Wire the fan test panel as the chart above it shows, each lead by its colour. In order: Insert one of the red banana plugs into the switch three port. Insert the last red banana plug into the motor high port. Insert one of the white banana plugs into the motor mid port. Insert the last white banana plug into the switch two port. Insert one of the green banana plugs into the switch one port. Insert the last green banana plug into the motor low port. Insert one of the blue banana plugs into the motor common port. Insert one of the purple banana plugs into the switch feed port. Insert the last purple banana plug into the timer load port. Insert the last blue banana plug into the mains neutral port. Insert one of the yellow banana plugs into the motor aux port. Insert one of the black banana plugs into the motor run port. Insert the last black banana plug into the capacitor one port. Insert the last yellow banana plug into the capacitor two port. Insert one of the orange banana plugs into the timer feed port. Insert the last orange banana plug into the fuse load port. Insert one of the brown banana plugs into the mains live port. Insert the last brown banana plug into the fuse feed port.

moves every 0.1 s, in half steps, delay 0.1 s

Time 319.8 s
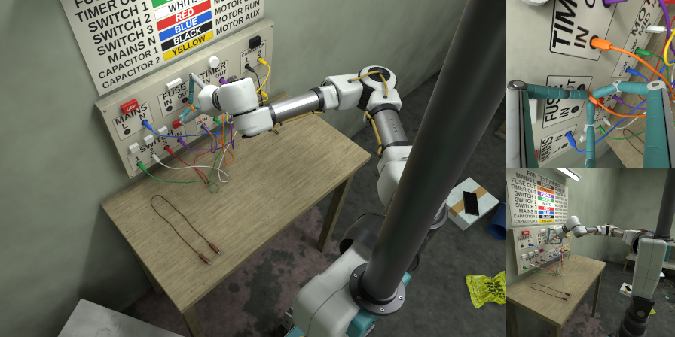C553 R454703460444563554524575438009t500491667i511505666m489506666e582669441

R500494498534510525500
R499496496534508525500m508495496
R499496496525506517500
hold
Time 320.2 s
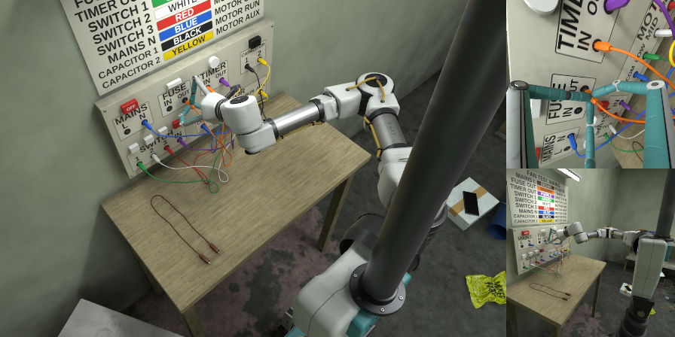C553 R453701461440545566511587452006t500495663i511503666m489505666e583677441

Rm509497496
hold
hold
hold
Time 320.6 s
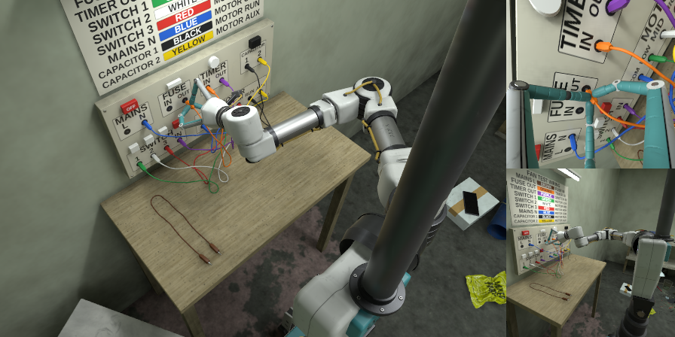C553 R453700461439540569508589455006t500495663i511503666m489505666e583678441

hold
R496496501t500502499i489497494m511496494
R493496505t500503498i487496493m513495493
R490494508
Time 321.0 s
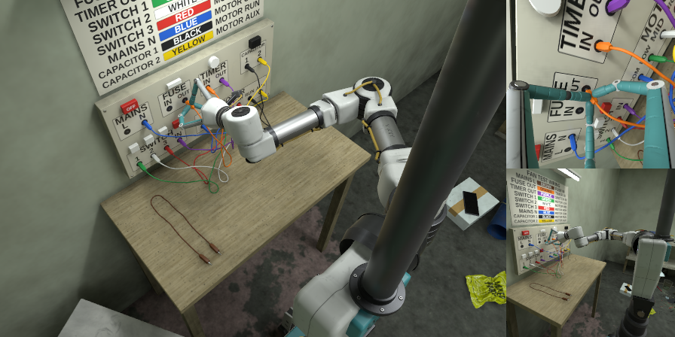C553 R453700461439540569508589455006t500495663i511504666m489505666e582678441

R488494510
R489494512
R492494511i486496493
R492496511
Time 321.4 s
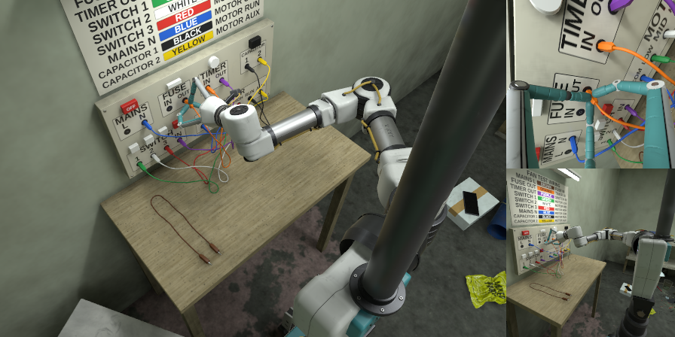C553 R452700462439540569508589455006t500496662i511504666m489505665e582677441

R490498508t500502500
R491498506
Rt500501501m513495494
Ri486496492
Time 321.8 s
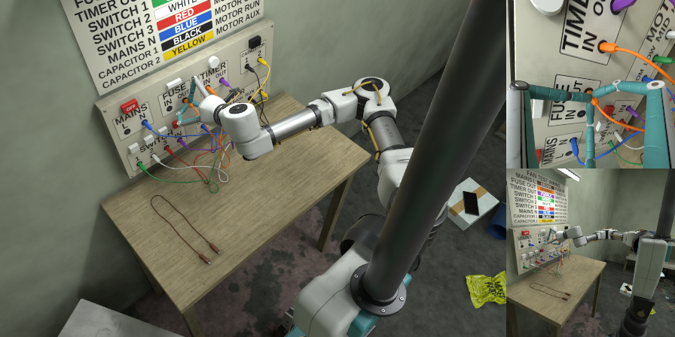C553 R452700463439540569508589455005t500496662i511504666m489506665e581678441

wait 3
R498498500i490497495m509496496
R503498496502500502500t500501500i497499499m502499499
R508498489510500510500t500499500i501500500m500500501
R511500484521500519500t500498500i501501500m499501500
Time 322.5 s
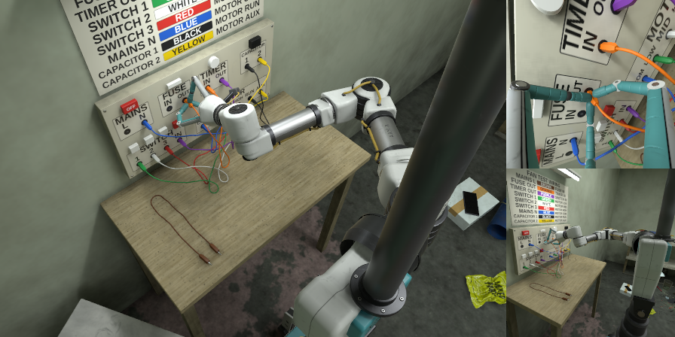C553 R452700463439539569508589456006t500496662i511504666m489506666e582678441

R515502477530500524500t500497500i502501500m499501500e524542493
R515502475535500528500t500497500i502502500m498501499
R513500476537500530500t500497500i502502500m498502500
R510502480535498530500t500495501m498501500
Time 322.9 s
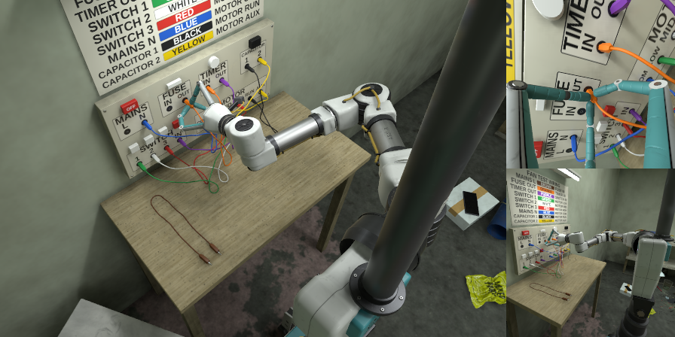C553 R454699461436521573496595469012t500493662i514506666m487507665e584685439

R505500487526498522500t500494503i500501500m500500501
R502500488t500494504i500501501
Rm500500501
Rt500498502i500501501
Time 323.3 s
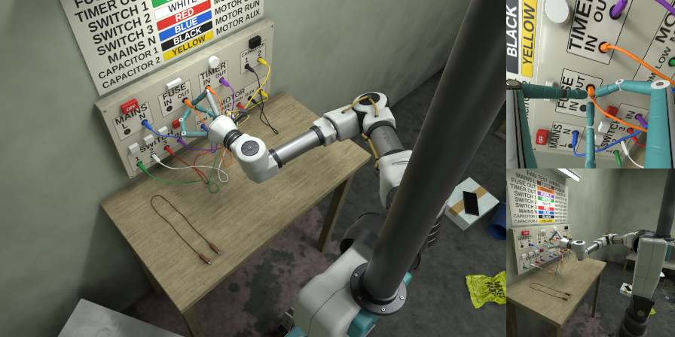C553 R455698459434505575486597481017t500486665i514507667m486508666e585689438

Rt500499501m500501501
hold
R500498498t500502501i497499500m502499501
R500500500t500505500i495498500m504497500
